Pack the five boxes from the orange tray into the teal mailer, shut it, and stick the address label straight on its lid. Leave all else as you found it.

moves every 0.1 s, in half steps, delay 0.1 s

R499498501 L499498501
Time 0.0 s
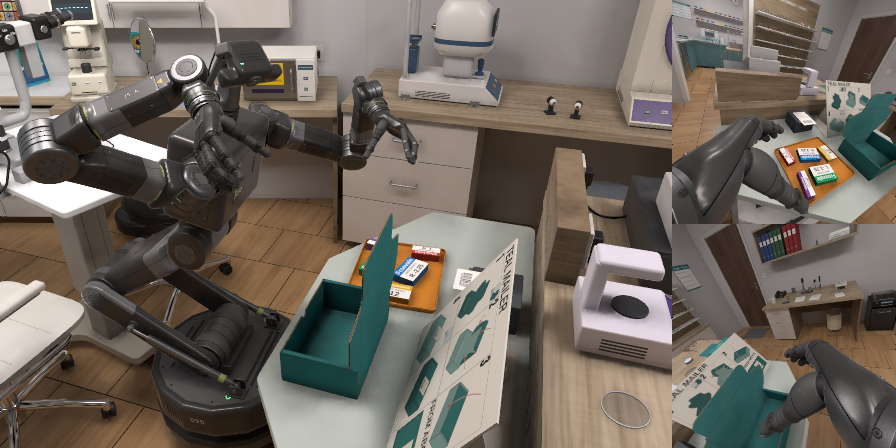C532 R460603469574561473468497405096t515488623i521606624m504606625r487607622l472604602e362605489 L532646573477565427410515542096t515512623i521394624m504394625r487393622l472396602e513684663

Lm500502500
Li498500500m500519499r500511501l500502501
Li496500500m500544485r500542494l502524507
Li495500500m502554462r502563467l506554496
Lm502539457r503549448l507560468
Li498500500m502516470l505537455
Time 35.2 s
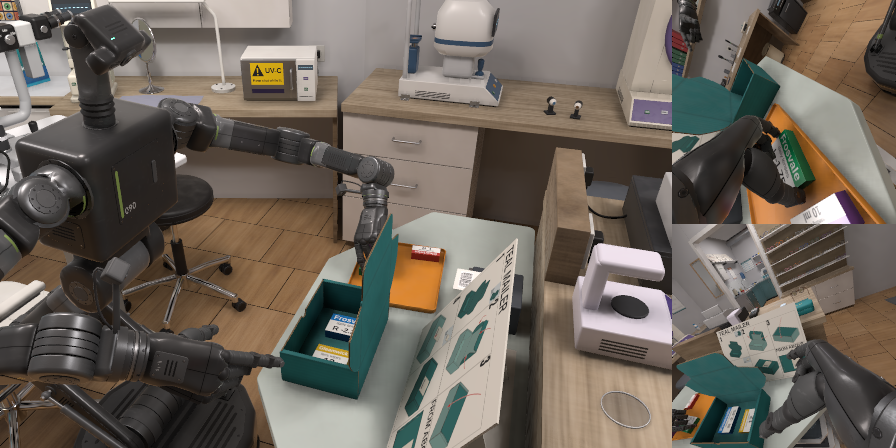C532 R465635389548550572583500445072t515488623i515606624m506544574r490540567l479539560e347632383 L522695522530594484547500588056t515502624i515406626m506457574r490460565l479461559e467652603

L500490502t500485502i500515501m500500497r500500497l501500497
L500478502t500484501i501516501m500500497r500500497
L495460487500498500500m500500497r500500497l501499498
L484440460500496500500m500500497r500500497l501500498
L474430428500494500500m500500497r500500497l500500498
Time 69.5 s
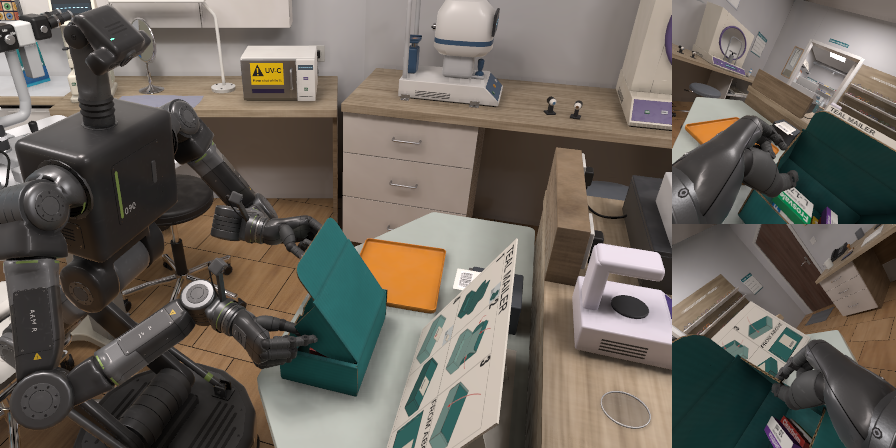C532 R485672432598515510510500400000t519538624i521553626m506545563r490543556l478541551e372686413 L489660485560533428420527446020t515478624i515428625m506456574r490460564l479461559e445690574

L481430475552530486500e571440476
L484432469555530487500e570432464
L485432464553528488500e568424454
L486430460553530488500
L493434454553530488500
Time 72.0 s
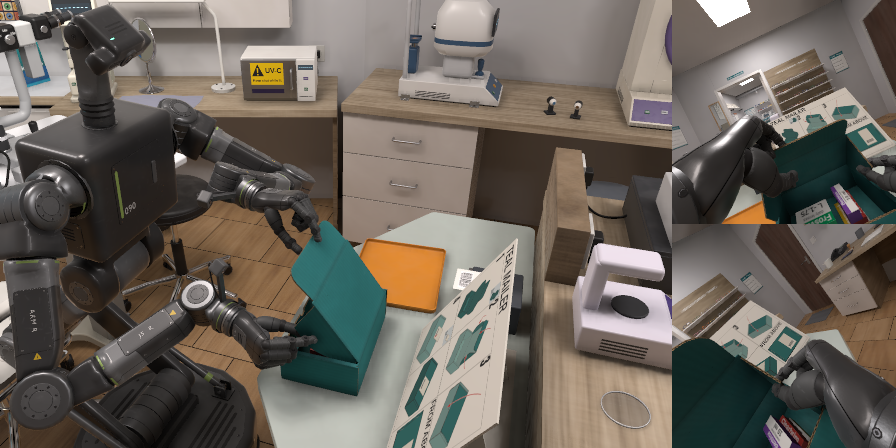C532 R485672432598516510510500400000t518538624i521553626m506545563r490543556l478542551e372686413 L483645469553569451431569523022t515478624i515425626m506456574r490460566l479461560e470663563

L485528507498498488500
L487528505498498490500i500508499e492514512
Rt504516494 L487532505500498490500i500509499
L489534504500498490500i500510499
L491536504500498492500i500511499
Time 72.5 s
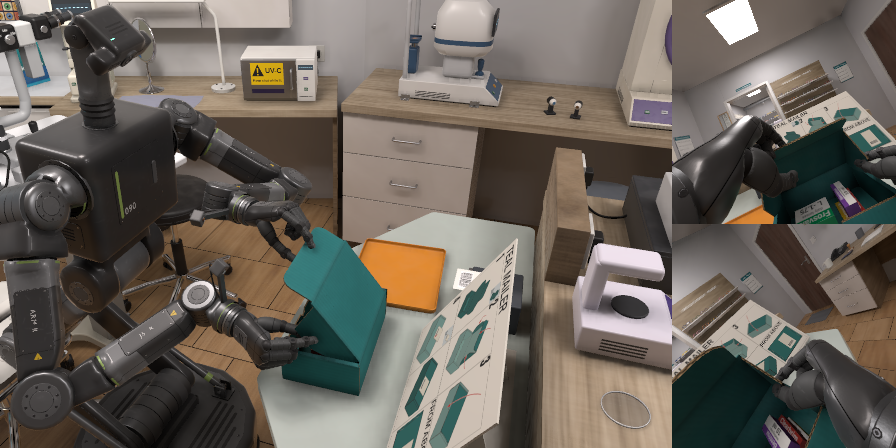C532 R485673432598516510510500400000t518538624i520552626m506545563r490543556l478542551e372687413 L480650470561562450439577520022t515478624i515424626m506456574r490460566l479461560e467667566

L493538504501496496500
L496542503504496501500i501510498
L502540500509494513500
L510536498513494526500e499500484
L513528495517494535500e507490472
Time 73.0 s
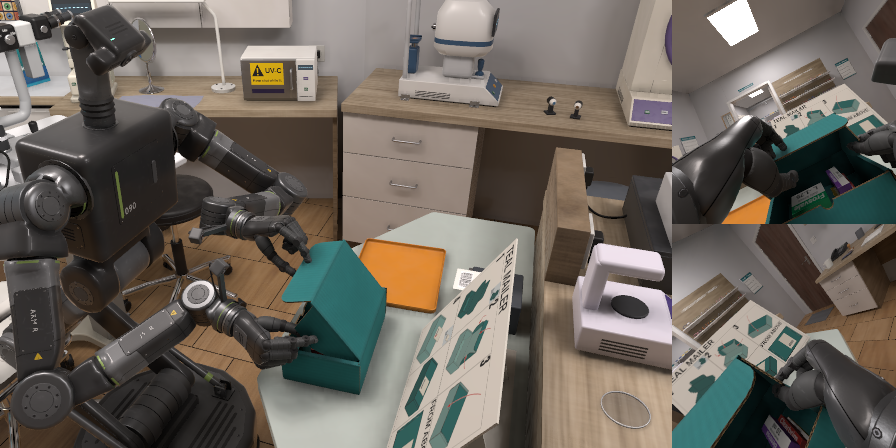C532 R485672432598516510510500400000t518538624i520552626m506545563r490543556l478542551e372686413 L479660470560566455436573521020t515478624i515429625m507456574r490460566l479461560e464672566

L515518495520494541500
L513510495520496537500
L511502496514498530500i500502500
L506500499507498517500i500499500
Li500497501
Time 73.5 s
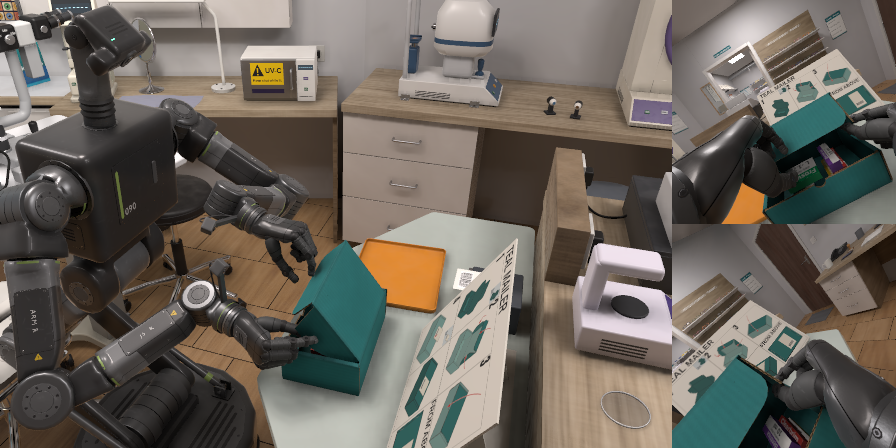C532 R485672432598516510510500400000t518538624i520552626m506545563r490543556l478541551e372686413 L482663469541585466418551527017t515478624i515436624m507456574r490460566l479461560e466669559

Li500496501
Li500495501
L500500502500500500500i499495501
L498492502500500502500i499495501
L496470501504498507500i499494501
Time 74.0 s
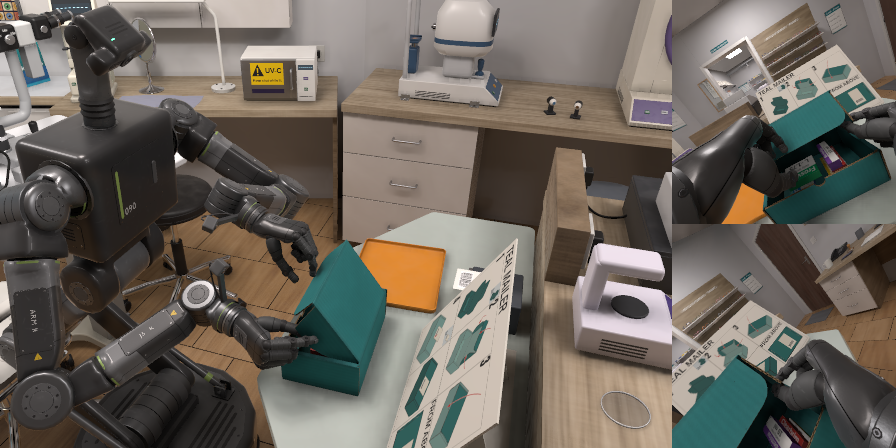C532 R485672432598516510510500400000t519538624i521552626m506545563r490543556l478542551e373686413 L481663469541585467418550527018t515478624i515432625m506456574r490460566l479461560e466669559

L492442502507498513500i499494501
L492420500508496519500i499494501e521448443
L498414498509496525500i500495501e530424445
L517418493511498533500i500498500e538404456
L540434488512500538500i500502500e538402474
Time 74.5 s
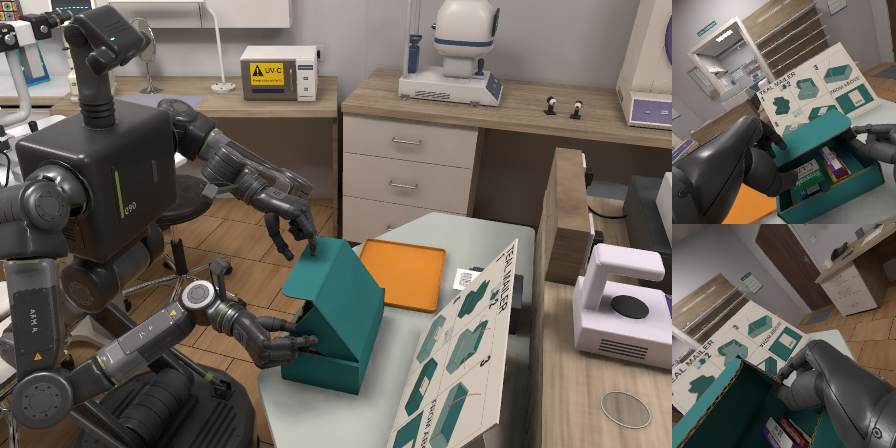C532 R485672432598516510510500401000t519538624i521552626m506545563r490543556l478541551e372686413 L480648469528592473411536528022t515478624i515426626m506456574r490460566l479461560e470660549

L564466483512500540500e531414494
L570498482509500533500e523436512
L557522489503500514500e517462525
L534532495498500498500e512484532
L513538502496500489500e507498533
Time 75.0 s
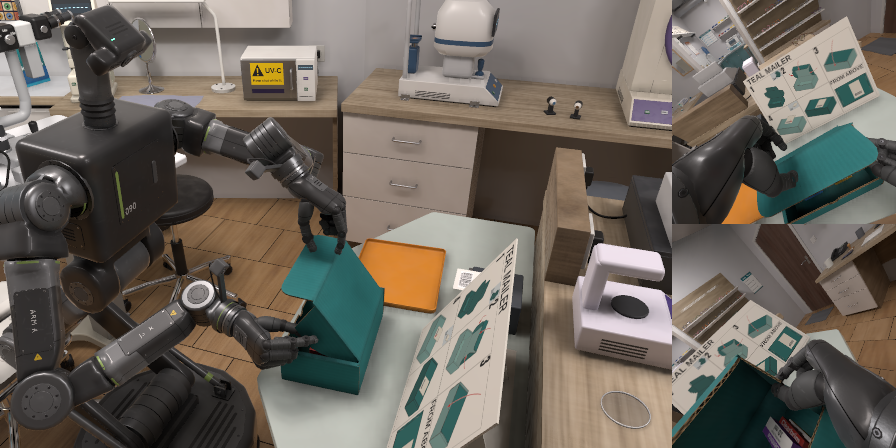C532 R485672432598516510510500401000t519538624i521552626m506545563r490543556l478541551e372687413 L494646465506598481405512529021t515478624i515428626m506456574r490460566l479461560e477641550

L502538502495500487500e501512528
L496540503495500483500
L496542503493500477500
Rt504517494 L500542502491500467500
L504538501489500463500e489546525
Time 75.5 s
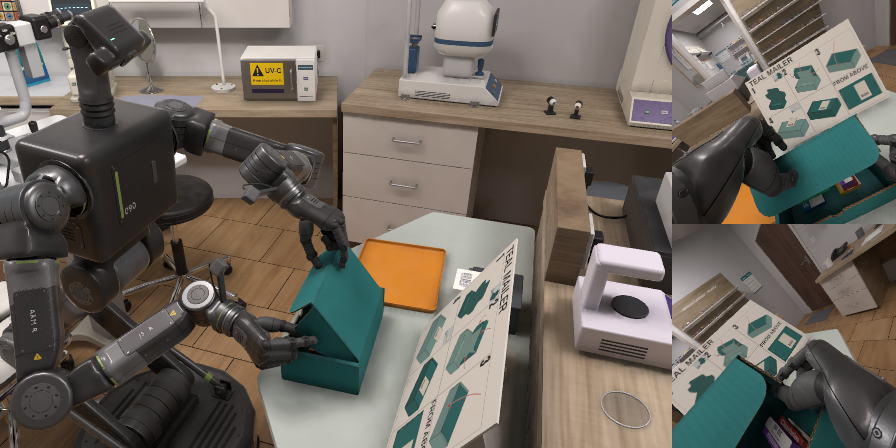C532 R485673432598516510510500401000t519538624i521552626m506545563r490543556l478541551e372686413 L495655465523594475409529528021t515478624i515428626m506456574r490460566l479461560e477646556

L504528501489500467500e488542521
L502518502493500477500
L502510502497500486500
Lt499499500
hold
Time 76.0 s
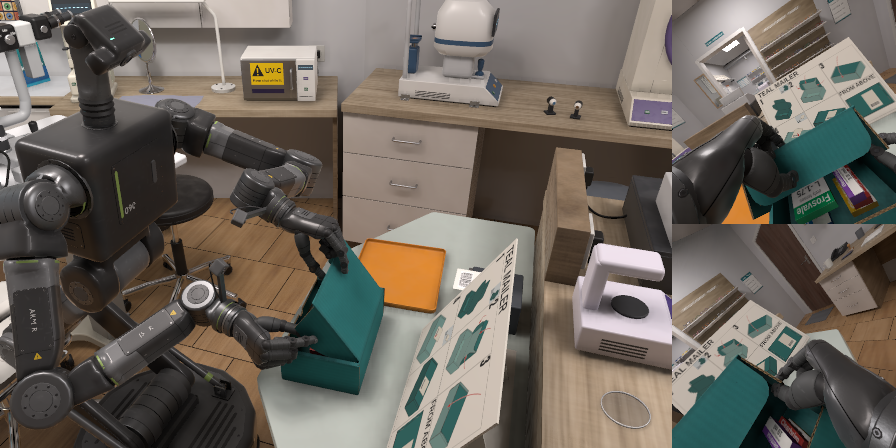C532 R485672432598516510510500401000t519538624i521552626m506545563r490543556l478542551e372686413 L496658464539587471415546527021t516478624i515428626m507456574r490460566l479461560e475651559

Lm499501501
Rt503515495 Lt499501500i500503499
R500496502500496500500t502507498i499492497 Lt500497500i501506499m500501500
R500494502500494500500t500499500i500501500 Lt500493499i501509498m500500498r500499499l500500498
R500492502500492500500 Lm500500497r500500498
R500490500500492500500t501498500i501501500 Lm500500497r500500497l500500498
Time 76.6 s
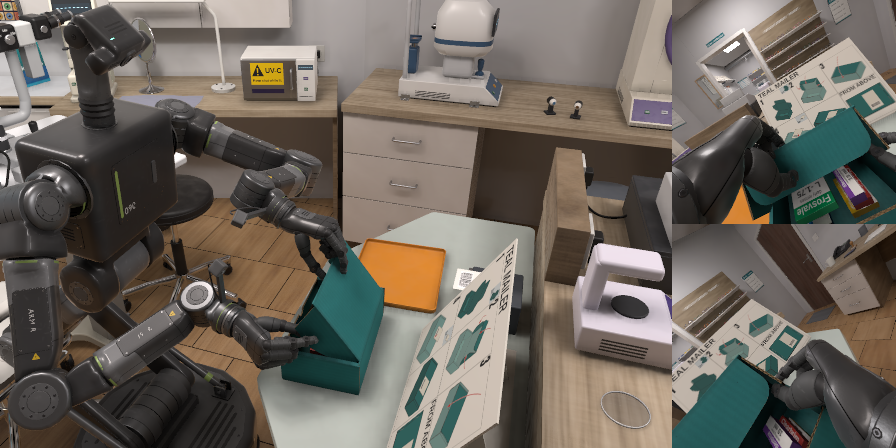C532 R485672432598516513513500401000t518537625i520555626m506545563r490543556l478541551e372685412 L496658464539587471415546526018t516477624i515431625m506456572r490460565l479461558e475651559

R489492504500494500500t501498500i501501500 Lm500500498r500500497l500499498
R471496508t500496500i500503500 Lm500500498
R455496501495494505500t498494500i498509499m500499505r500498504l500499502 Lr500499499
R447492482488490513500t497496500i496509499m500498507r500499504l501498505e451458448
R464486460478484523500t497498500i496505500m500498507r500498507l500499504e458424421
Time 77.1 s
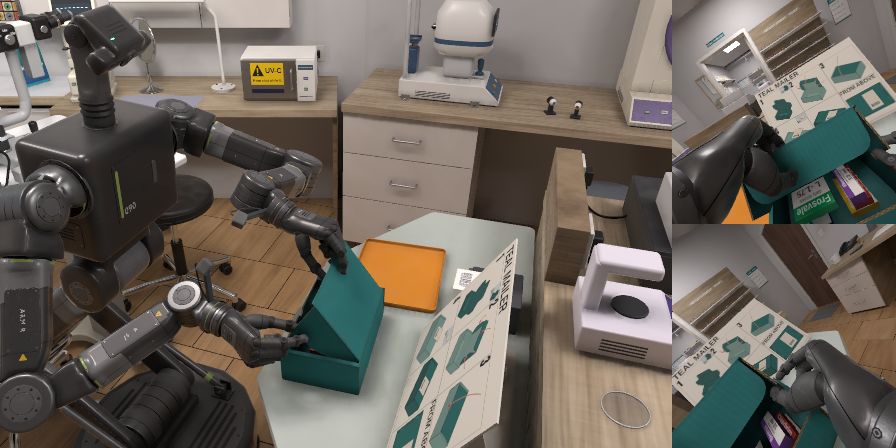C532 R478671432596520518519497402008t517531625i519563626m506543567r490541559l478540553e364681406 L496658464539587470415546526017t516476624i515432625m506456569r490459562l478460556e475651559

R489482445467476531500i497501500m500500506e474396411
R516478446461470538500i498499500m500501504r500499505l500500502 L496504503501500506500
R528478456457468541500t499500500m500500502r500500502 L491506506502498510500
R535478469457468541500m500500501r500500502 L481518508500496500500
R538478474457468541500m500500501l500500502 L472532512497496482500t501493499i501508499m500500499r499500499l500500499
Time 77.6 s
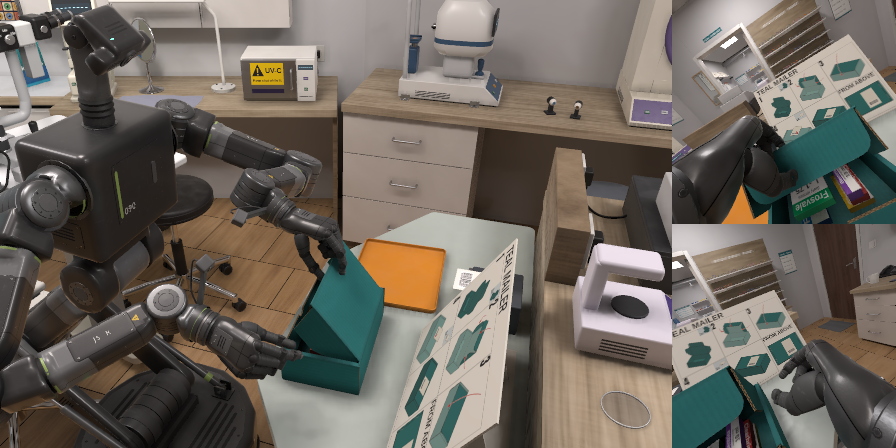C532 R480668420579555527545478414008t515530625i516564626m506543573r490540565l478540557e364658389 L494659465537588471414544525018t515477624i515431625m506456569r490459562l478460556e475652558

R540480478458468543500 L466542513492498469500
R540480478458466543500l501500501 L468548512491500463500
R541482480458466543500l501500501 L470548512492500469500t500494499m500500499r500499499l501500499e485534515
R541482480459468541500 L473546509494500481500
R534484485464474534500l500499501 L481536508497500496500
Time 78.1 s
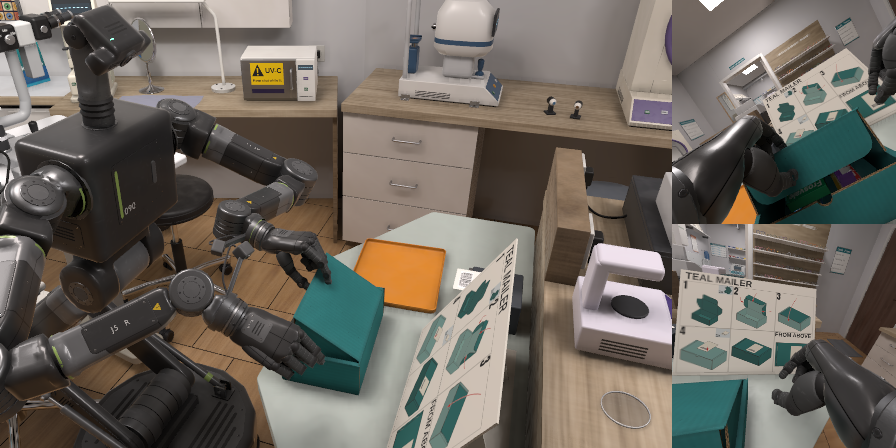C532 R488665414550584521572473437008t515530625i516564626m506543574r490540566l479540559e374647386 L488668467556575466427564522017t516476624i516431625m506456568r490459560l479460555e472659561

R524488489474480525500 L487524507502500508500t500495499i500507498
R511494496485488515500 L491514506504500509500
R504496499 L495506503
hold
hold
